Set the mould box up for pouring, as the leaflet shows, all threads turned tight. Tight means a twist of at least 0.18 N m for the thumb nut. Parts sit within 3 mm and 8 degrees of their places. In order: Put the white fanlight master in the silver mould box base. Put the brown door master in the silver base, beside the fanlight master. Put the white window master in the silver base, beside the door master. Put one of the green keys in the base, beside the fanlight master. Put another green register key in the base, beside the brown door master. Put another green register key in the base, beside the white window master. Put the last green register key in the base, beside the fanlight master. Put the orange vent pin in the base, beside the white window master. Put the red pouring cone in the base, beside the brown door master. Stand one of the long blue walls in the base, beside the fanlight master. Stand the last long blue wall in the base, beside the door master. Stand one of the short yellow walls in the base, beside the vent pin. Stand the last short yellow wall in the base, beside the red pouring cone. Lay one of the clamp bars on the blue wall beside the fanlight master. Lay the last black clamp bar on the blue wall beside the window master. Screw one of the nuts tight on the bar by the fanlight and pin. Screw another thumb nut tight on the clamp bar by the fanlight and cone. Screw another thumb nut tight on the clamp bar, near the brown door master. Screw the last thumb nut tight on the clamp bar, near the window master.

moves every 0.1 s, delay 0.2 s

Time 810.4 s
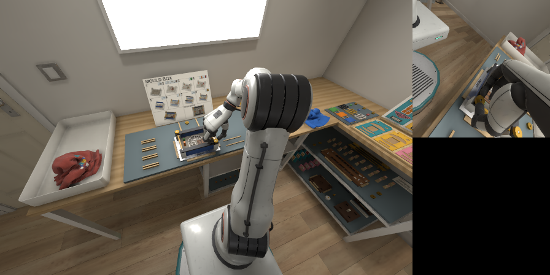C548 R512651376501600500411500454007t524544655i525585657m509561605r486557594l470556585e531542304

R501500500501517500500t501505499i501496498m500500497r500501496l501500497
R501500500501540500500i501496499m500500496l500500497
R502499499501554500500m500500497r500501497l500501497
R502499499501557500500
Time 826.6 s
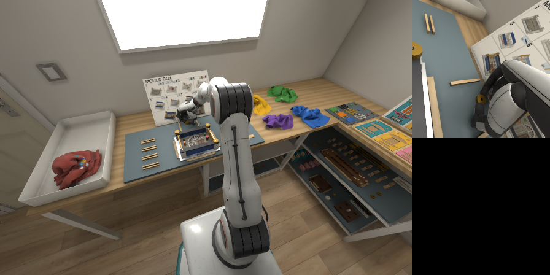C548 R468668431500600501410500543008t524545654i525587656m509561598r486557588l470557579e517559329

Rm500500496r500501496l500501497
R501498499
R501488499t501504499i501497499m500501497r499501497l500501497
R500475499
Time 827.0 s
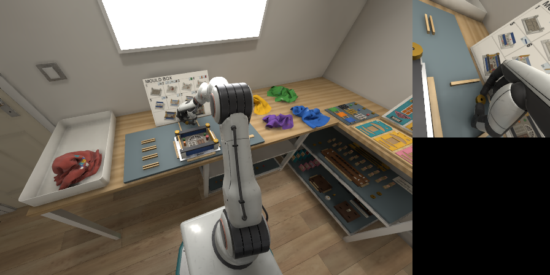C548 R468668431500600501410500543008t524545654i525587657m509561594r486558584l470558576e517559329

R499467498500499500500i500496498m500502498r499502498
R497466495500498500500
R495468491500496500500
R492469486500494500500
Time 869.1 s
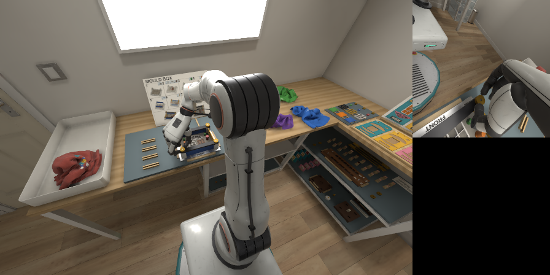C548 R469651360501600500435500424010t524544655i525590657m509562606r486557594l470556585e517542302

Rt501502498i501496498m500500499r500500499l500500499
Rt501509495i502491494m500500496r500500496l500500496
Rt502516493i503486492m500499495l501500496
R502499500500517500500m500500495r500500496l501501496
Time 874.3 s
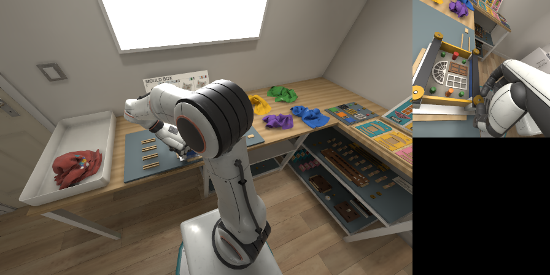C548 R470650359500600500600500492006t521546655i525584656m509564589r486560580l469559572e504541293

R500502502500524500500
R500502502499529500500
R500502501499527501500
R500502501499517501500
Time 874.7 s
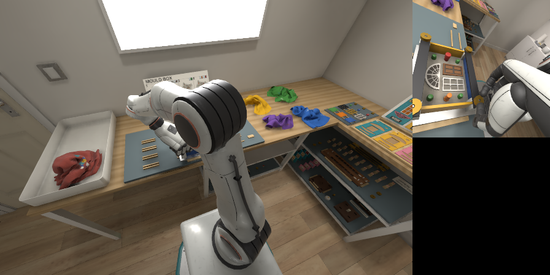C548 R470650359501600500594499466006t522547655i525585656m509564589r486560580l469559572e501544298

hold
R501503501500502500500t510516493
hold
hold
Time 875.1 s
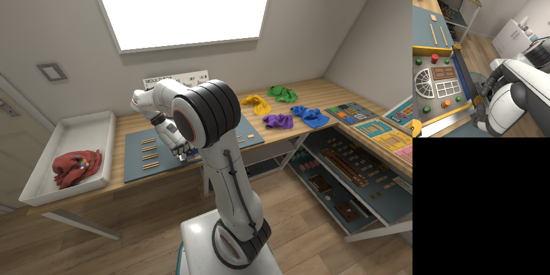C548 R470650359500600500588500452006t522547655i525585656m509564589r486560580l469559572e501545300

Rt508512495i502490496
Rt503504499i501496499
Rt500499500i500501500
Rt500498500
Rt500497500i499502500
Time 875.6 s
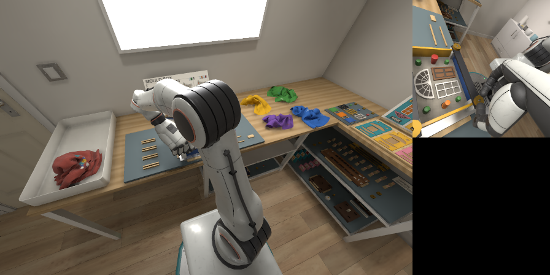C548 R470650359500600500588500452007t521546654i526585656m509564589r486560580l469559572e501545300

R501501500t500497500i499503500
Rt500494500i499507500m500499503r500499502l500499502
Rt502496500i499507500m500499508r500496504
Ri499504500m500497510r500498508l501497507
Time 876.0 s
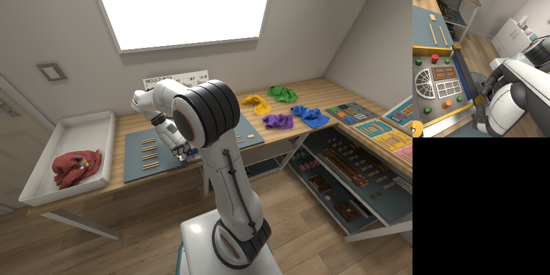C548 R470651359500600500587500451012t521542654i525589656m509563589r486560580l469559573e501545300

Rt502500500m500499510r500499506l501499504
Rm499500508r500500504l501498508
Rm499501506r500500503
Rr500500503l501499505
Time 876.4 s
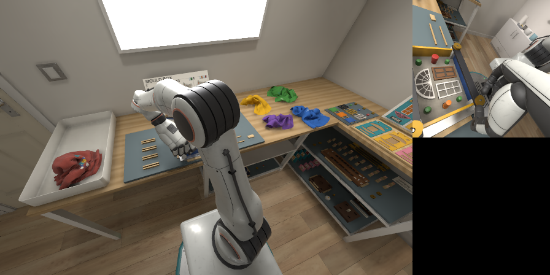C548 R470651359500600500587500451016t524540654i524593656m509561603r486557588l469556581e501545300

Rr500500503
Rr500500503
R501497499i500499500r500500503l500500501
R501484499
R501468500
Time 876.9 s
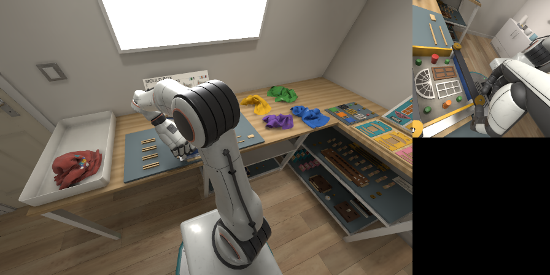C548 R470651359500600500587500452016t524540654i524594656m508562605r486557592l470556584e501545300

R504453501500497500500
R509445504500492500500
R518448508500483500500
R528458512500474499500
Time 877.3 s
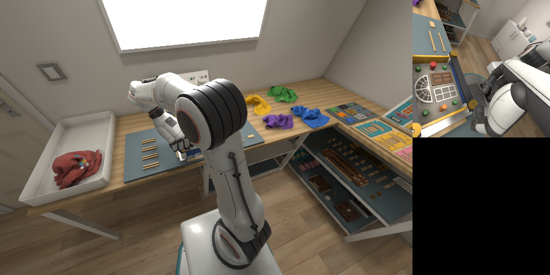C548 R471635360500600500589500455016t524540654i524593656m508562605r486557593l470555585e505541295

R534475515500469499500
R537489517500466499500
R537497517500465499500
R537498517501466499500
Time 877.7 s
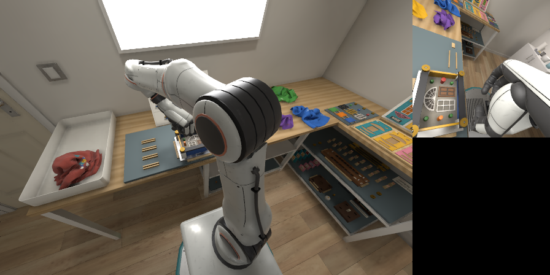C548 R482621366499600499600501493016t524540654i524593656m508562605r486557593l470555585e516537284

R537499517502466499500
R537499517502465499500
R537499516501466499500
R537499516501466500500
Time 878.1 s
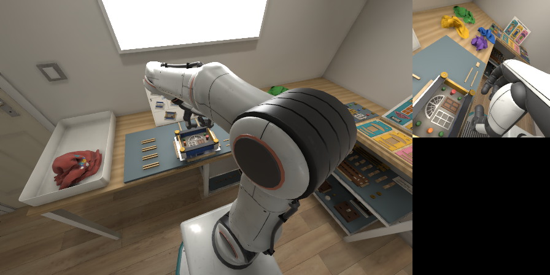C548 R497620373500600498590501544016t524540654i524593656m508562605r486557593l470555585e527535269

R536501516502466500500
R533503515502469500500
R525509511502477500500
R516514507503487500500
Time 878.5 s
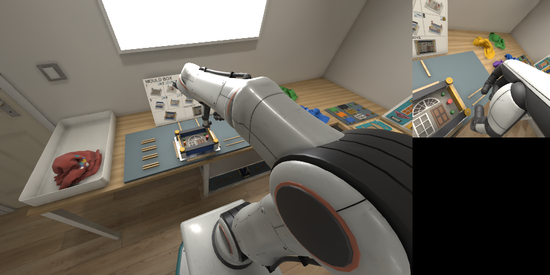C548 R513621381500600497553502585016t524540654i524593656m508562605r486557593l470555585e532536256

R507511502503494499500
hold
hold
hold
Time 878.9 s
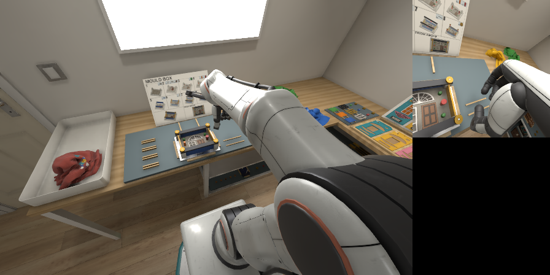C548 R517625383500600500541500591016t524540654i524593656m508562605r486557593l470555585e531536253

hold
hold
R500500501
hold
hold
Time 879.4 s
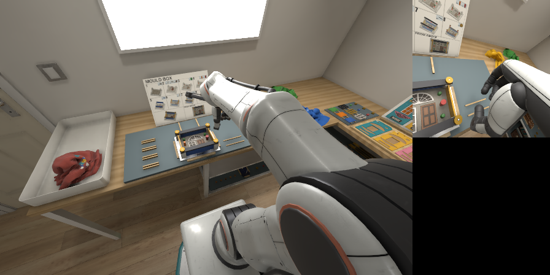C548 R517625383501600500542499591016t524540654i524593656m508562605r486557593l470555585e531536253

R500500500
hold
hold
hold
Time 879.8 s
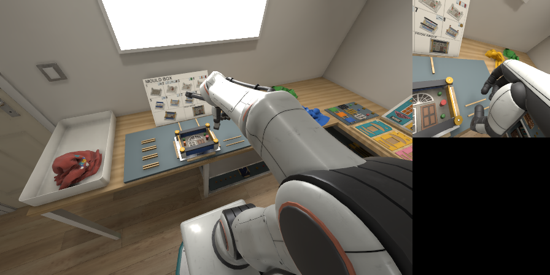C548 R517625383501600500542499591016t524540654i524593656m508562605r486557593l470556585e531536254

hold
hold
hold
hold
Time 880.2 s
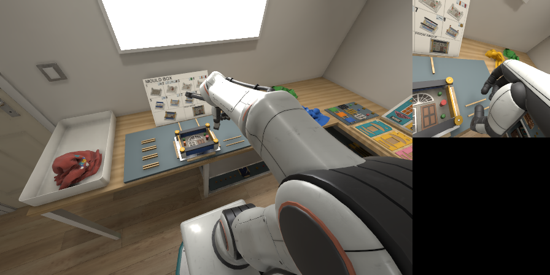C548 R517625383501600500542499591016t524540654i524593656m508562605r486557593l470555585e531536254

hold
hold
hold
hold
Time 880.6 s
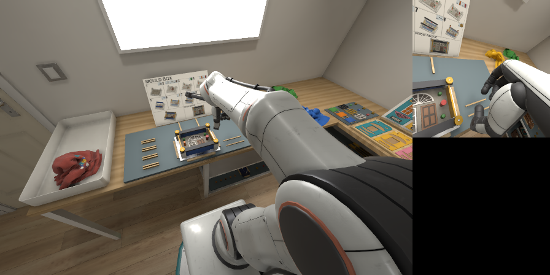C548 R517625383501600500542499591016t524540654i524593656m508562605r486557593l470555585e531536254

done
